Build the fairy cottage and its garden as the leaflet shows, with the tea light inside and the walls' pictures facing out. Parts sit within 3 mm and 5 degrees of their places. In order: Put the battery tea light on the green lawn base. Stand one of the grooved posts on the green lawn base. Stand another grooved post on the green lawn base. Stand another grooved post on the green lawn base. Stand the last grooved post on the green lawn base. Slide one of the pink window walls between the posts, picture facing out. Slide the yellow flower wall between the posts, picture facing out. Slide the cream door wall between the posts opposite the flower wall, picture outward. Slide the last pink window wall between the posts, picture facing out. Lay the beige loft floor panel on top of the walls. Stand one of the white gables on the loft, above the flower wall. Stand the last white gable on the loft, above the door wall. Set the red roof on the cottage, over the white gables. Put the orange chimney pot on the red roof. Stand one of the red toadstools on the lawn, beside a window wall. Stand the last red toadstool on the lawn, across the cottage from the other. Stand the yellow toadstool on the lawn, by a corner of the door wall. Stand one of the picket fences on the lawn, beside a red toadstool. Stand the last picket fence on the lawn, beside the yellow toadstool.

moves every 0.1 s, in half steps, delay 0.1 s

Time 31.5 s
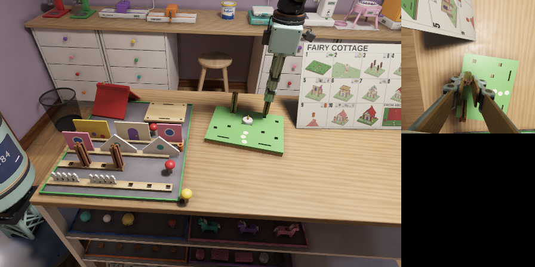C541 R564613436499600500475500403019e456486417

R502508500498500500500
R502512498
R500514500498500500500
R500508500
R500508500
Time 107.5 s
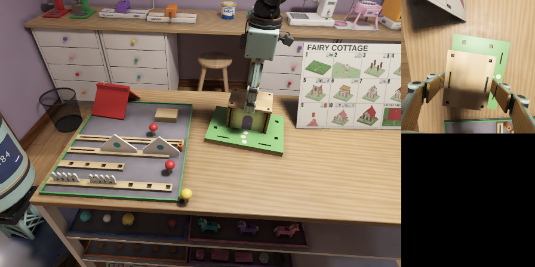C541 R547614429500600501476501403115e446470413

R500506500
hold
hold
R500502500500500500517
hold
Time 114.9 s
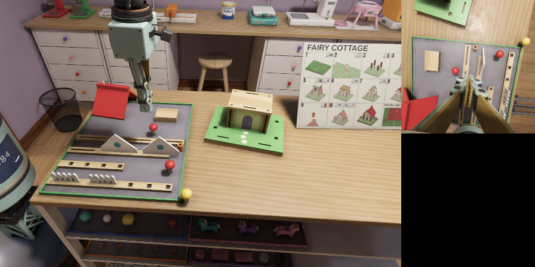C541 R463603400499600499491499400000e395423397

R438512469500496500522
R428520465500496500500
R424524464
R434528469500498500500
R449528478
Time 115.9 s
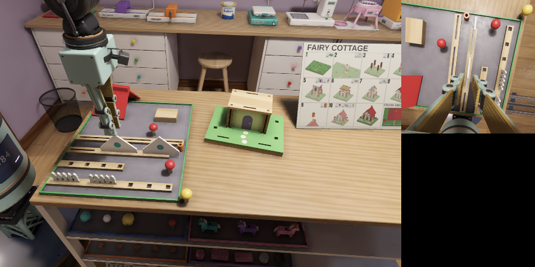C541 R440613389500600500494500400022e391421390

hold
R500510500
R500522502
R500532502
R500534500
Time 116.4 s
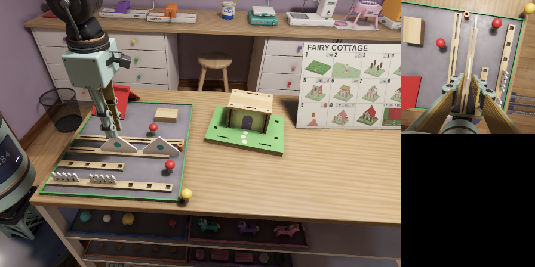C541 R440616389500600500494500400022e393422391

R502534500
R500530500
R500522500500500500500
R498514500
R498508500
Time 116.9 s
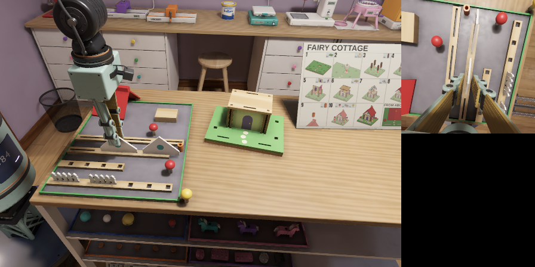C541 R440624389499600500495500400022e402427390

hold
hold
R500500500500500500478
hold
hold
hold
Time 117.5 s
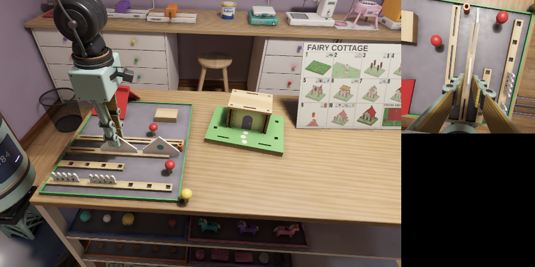C541 R440624389499600500495500400018e403428390

hold
hold
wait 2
R502496500
R502492500
R500486500
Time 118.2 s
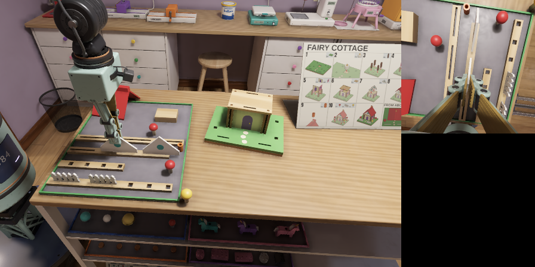C541 R440624389499600500494500400004e403428390

R500480500
R500474500
R500474500
R500484500
hold
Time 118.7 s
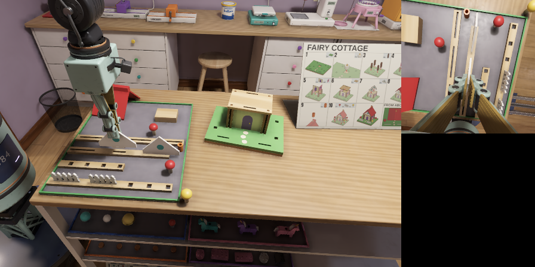C541 R440618389500600500495500400004e397424391

R502500500
hold
hold
hold
R512494507
R527486516
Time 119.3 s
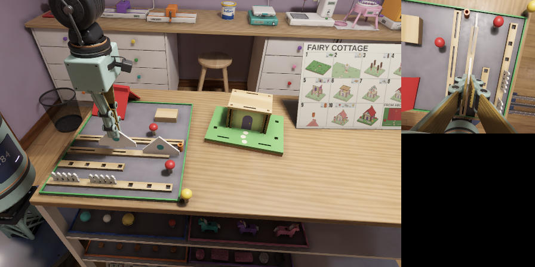C541 R440618389499600500495500400004e396424391

R548476526
R566470533500502500500
R583464542502504500500
R597462549502506498500
R603462550502506498500
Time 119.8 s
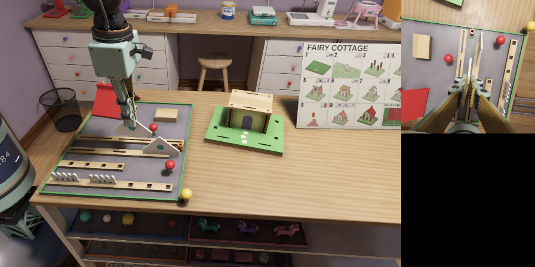C541 R454611397499600499493499400004e397424395

R605464550502506498500
R607464550502506498500
R607466550502506496500
R607468550502506496500
R609468550
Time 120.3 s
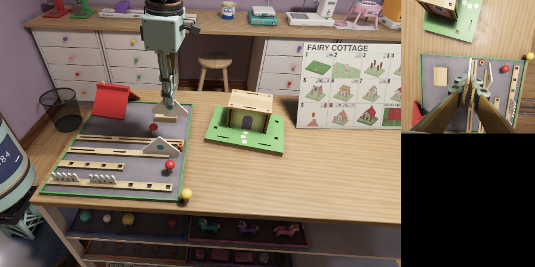C541 R483600410497600499487499401004e405429402

R611470548502504496500
R609472548502506496500
R611474548502506496500
R611476548502506496500
R611480550502506494500
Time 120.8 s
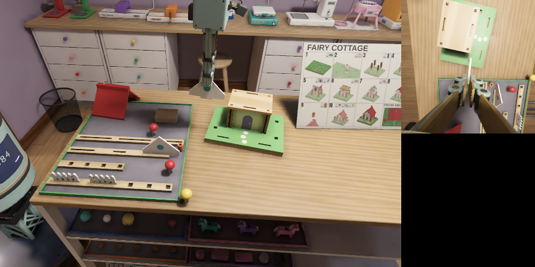C541 R512591423497600499482499402004e419440409

R609484550502506494500
R607490546500506494500
R601498541500504496500
R584510536502504496500
R562520529
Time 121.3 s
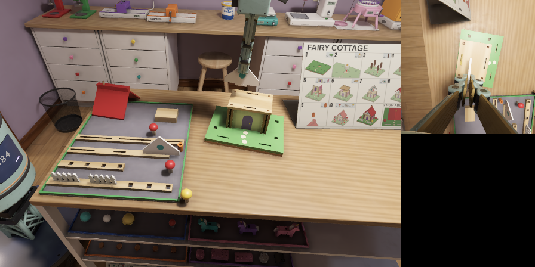C541 R540587436497600499477498403004e436458416

R535526517
R516526507
R504518500
hold
hold
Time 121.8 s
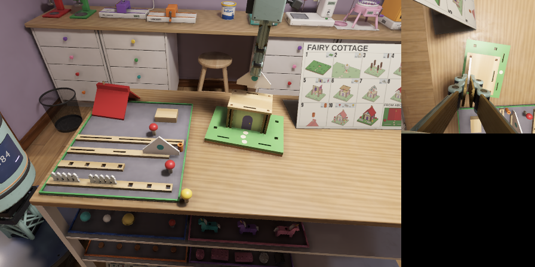C541 R550592440499600500476500403004e443466418

hold
R502508500
R502516500
R500522500500500498500
R500520500
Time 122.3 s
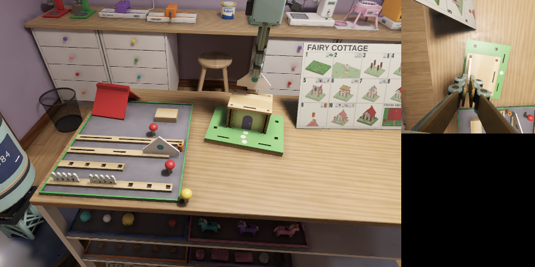C541 R550594440499600500476500403004e443467418

R500514500
R500510500
R500508500
R500510500
R500512500
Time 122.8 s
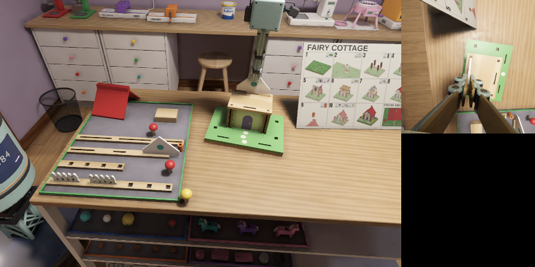C541 R550598440500600500476500403004e443467418

R500510500
hold
hold
hold
R500502500500500500511
hold
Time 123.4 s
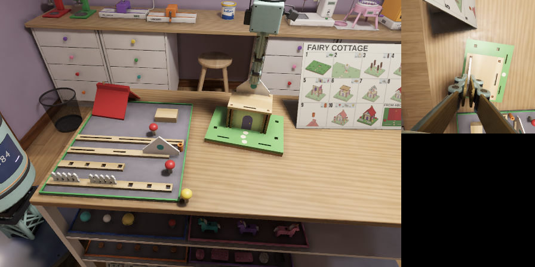C541 R550600440500600500476500403004e444468418

hold
hold
hold
hold
R500484500
R500468500
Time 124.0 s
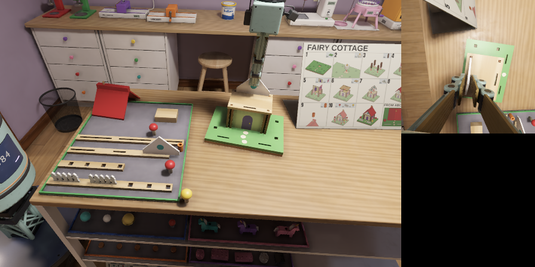C541 R550600440500600500476500403017e444468418

R500454500
R498454498
R489460491
R475470482
R454484469500498500500
